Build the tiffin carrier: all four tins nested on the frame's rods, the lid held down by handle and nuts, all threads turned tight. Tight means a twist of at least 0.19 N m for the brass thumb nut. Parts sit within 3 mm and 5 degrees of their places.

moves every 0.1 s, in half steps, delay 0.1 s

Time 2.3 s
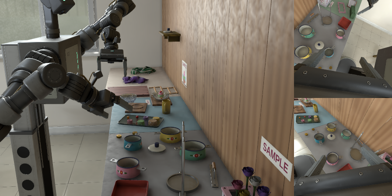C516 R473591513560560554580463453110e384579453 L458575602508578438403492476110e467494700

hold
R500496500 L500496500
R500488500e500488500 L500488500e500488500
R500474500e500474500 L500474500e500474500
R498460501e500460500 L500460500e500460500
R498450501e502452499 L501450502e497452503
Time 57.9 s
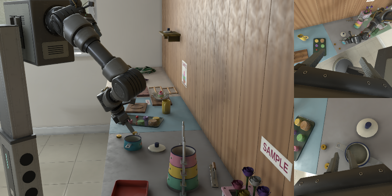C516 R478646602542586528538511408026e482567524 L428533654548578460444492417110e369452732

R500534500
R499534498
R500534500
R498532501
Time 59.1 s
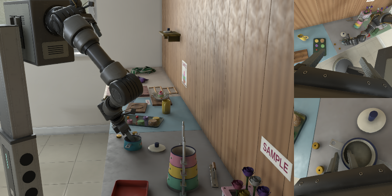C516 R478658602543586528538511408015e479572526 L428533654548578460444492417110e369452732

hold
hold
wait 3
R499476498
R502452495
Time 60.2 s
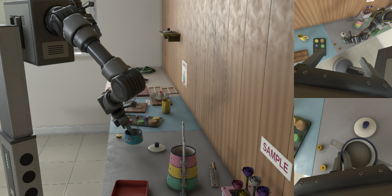C516 R481644597543586528538511408007e483560518 L428533654548578460444492417110e369452732

R540420431500496500500
R540420431500496500500
R540418431500496500500
R539420432500496500500
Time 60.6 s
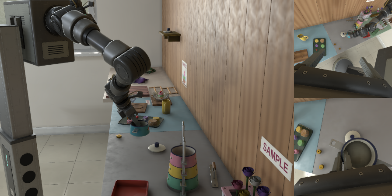C516 R489628584542586529541511409007e486536505 L428533654548578460444492417110e369452732

R539422432498496501500
R540422431498494501500
R541420433
R539424434500496500500
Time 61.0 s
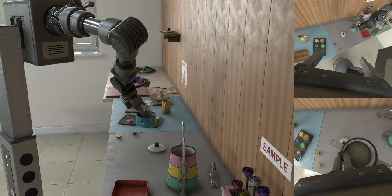C516 R497613571541586530544511411007e481511495 L428533654548578460444492417110e369452732

R534430442500496500500e448406464
R532438448500496500500
R525448459
R520460467500498500500
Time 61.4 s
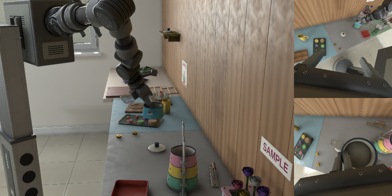C516 R504600559540586532546511412007e472495489 L428533654548578460444492417110e369453732

R512478481
hold
hold
R500500500499500498500
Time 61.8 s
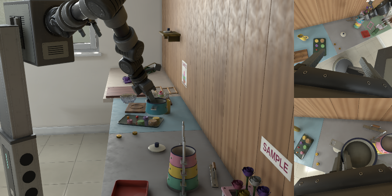C516 R506596556539586532547511412007e469491488 L428533654548578460444492417110e369453732

hold
R498498501
hold
R507498489
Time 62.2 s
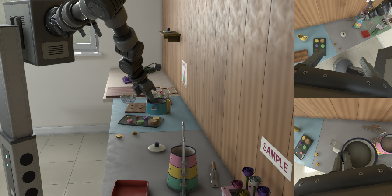C516 R505596556540586532547511412007e469491488 L428533654548578460444492417110e369452732

R518500470500498500500
R533500447500496500500
R542500431500496500500
R549498420500496500500
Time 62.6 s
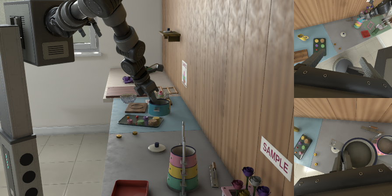C516 R510596549539586533548511413007e466488487 L428533654548578460444492417110e369453732

R552498412500496500500
R554498409500496500500
R554498411497496499500
R550502417497496499500
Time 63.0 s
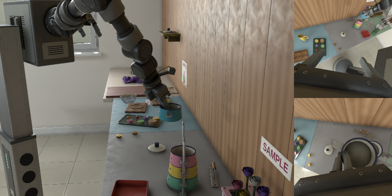C516 R520596532538586534551512415007e464485487 L428533654548578460444492417110e369453732

R543508428
R532522448500498500500
R515540473
R505548492
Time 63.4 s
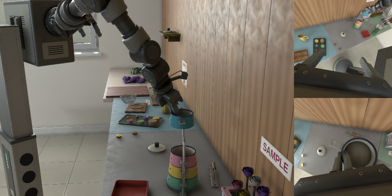C516 R528599520537586535553511416007e466488487 L428533654548578460444492417110e369453732

R500548500
R500534500
hold
hold
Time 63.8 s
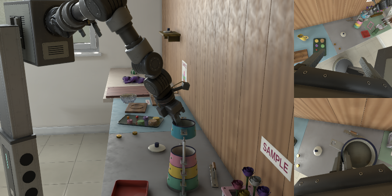C516 R529607519537586534552511416007e469493488 L428533654548578460444492417110e369452732

hold
hold
hold
R500502500
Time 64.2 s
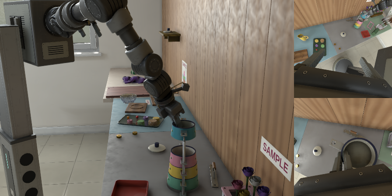C516 R528607519537586534552511416007e469493488 L428533654548578460444492417110e369453732

R500506500
R500510500
R500510500
R500510500
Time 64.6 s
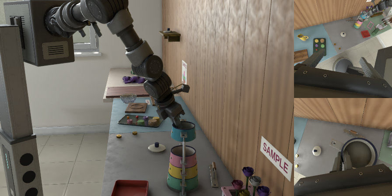C516 R529609519537586534552511416007e470494488 L428533654548578460444492417110e369453732

R498510501
R498512501
R498512501
R500510500
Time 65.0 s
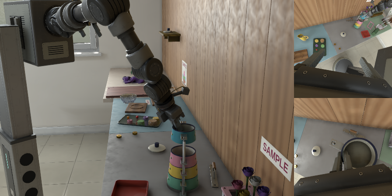C516 R528611519537586534553511416007e471496488 L428533654548578460444492417110e369453732

R499510498
R499510498
R500510500
R498508501
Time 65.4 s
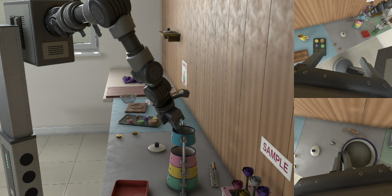C516 R529613519537586534552511416007e472498489 L428533654548578460444492417110e369452732

R498504501
hold
hold
R500514500
R500530500
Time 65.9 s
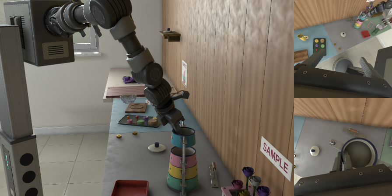C516 R528614519537586534552511416007e473499489 L428533654548578460444492417110e369452732

R500536500
R500532500
R500526500
R498520501
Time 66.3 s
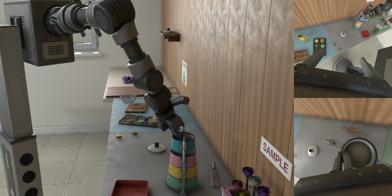C516 R529621519537586534552511416007e476504490 L428533654548578460444492417110e369452732

R498510501
hold
hold
hold
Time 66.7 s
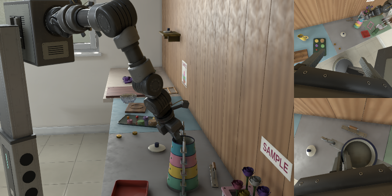C516 R528623519538586534552511416007e476505491 L428533654548578460444492417110e369452732

R500500500501498502513
hold
R500500500500500500500
hold
hold
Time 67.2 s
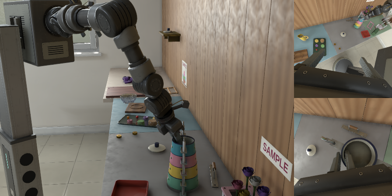C516 R528623519537586535553511416020e476505491 L428533654548578460444492417110e369453732

hold
R498484501
R498458501
R501428502e468450482
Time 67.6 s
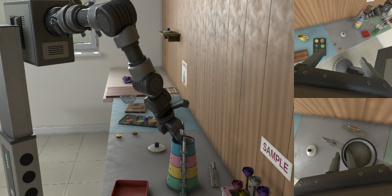C516 R528620519537586535553511416020e475503490 L428533654548578460444492417110e369453732

R499408503e453436477
R493406520e455436483
R480420550498502501500
R471448581496504501520
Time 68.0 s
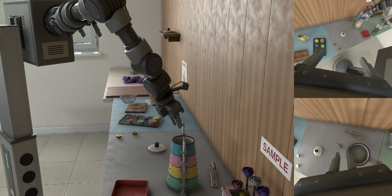C516 R527603523538586534552511415020e467491487 L428533653548578460444492417110e369453732

R464474603496504501500
R461494613498504501500
R459500614498504501500
R459502614496504500500
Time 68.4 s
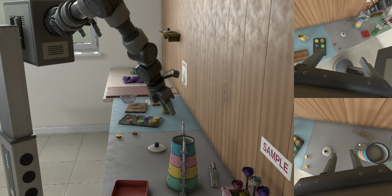C516 R519600544538587531549509414040e469491488 L428533654548578460444492417110e369452732

R459502612496506500500
R459506612496506501500
R459514612496506501500
R465532605496506500500
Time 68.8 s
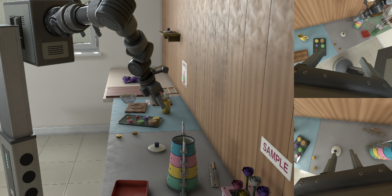C516 R511601566539588527546506411040e479505493 L428533654548578460444492417110e369452732

R466554598496506500500
R472578579494506500500
R479596557494506500500e542608572
R486610535494506500500e520592552
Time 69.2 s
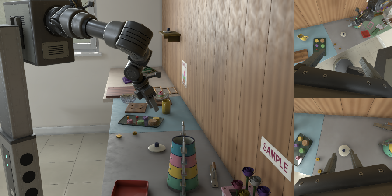C516 R506615582540589522542503409040e491529507 L428533654548578460444492417110e369452732

R492614518496506500500e501576532
R494610502496506501500
R499600496
R500586496498502501500
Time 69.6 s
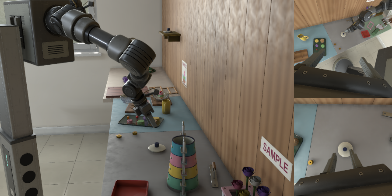C516 R505636584540590518539501408040e490543513 L428533654548578460444492417110e369452732

R499570496498502501500
R499546498
R499522498
hold
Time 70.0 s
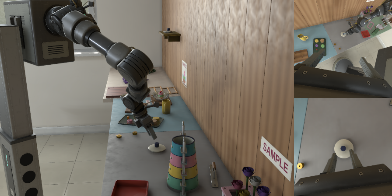C516 R505647584540590517538500407040e488549515 L428533654548578460444492417110e369452732

hold
hold
R506512504
R511524507
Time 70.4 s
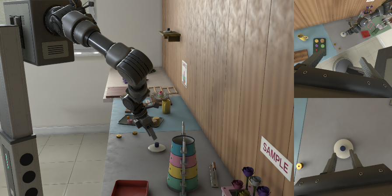C516 R505647584540590517538500407040e488549515 L428533654548578460444492417110e369452732

R514532508
R513530506
R515530505499502498500
R512530504
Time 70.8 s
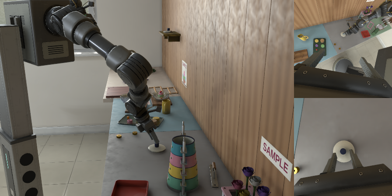C516 R508653585541590517538500407040e488553518 L428533654548578460444492417110e369452732

R512528504
R510524505
R506514504
R503506501
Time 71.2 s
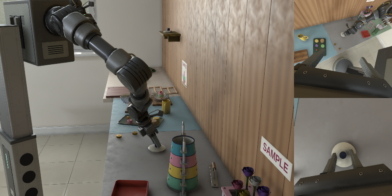C516 R510658586541590516537500407040e487557520 L428533654548578460444492417110e369452732

hold
R500500500500500500460
hold
hold
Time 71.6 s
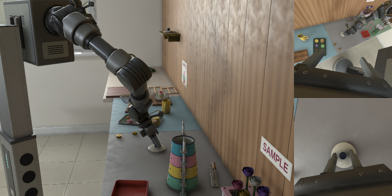C516 R510658586541590516537500407024e487557520 L428533654548578460444492417110e369452732

hold
hold
hold
R499472498
R502444493500504500500
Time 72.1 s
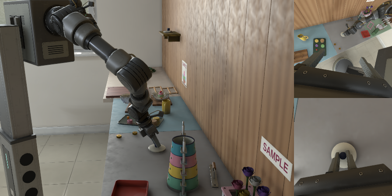C516 R510657586541590516537500407020e488556520 L428533654548578460444492417110e369452732

R508420476500508500500
R512414457500514500500
R519406442500520500500
R521404432500524500500
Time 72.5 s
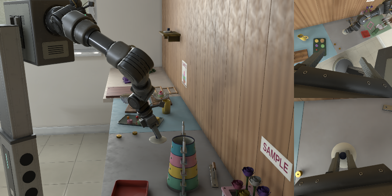C516 R512640579542590513529500404020e489544512 L428533654548578460444492417110e369452732

R523402425500526500500
R521402426500526500500
R521402426500526500500
R521404426498526501500
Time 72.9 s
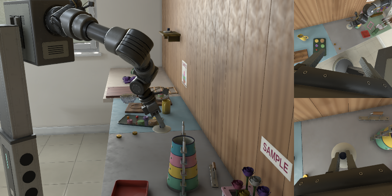C516 R517621564544590506512500401020e488526504 L428533654548578460444492417110e369452732

R521404426498528501500
R523404425500528500500
R525412418500528500500
R526422409500528500500
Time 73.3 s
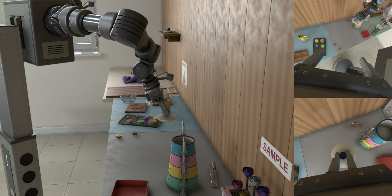C516 R521603549544590497494500400020e483510497 L428533654548578460444492417110e369452732

R528442400500528500500e449428461
R531460390500528500500e449436466
R534478385500526500500
R534490385500526500500
